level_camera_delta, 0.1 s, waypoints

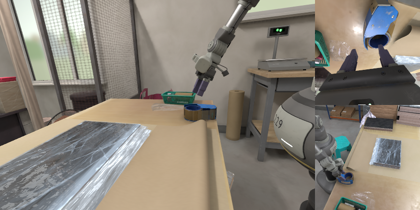R 194 162 741, -40 92 -4, 9 0 -100, 60. Camera 285, -2 28 96, 100 6 0

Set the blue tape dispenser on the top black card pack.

R491521498500500500500
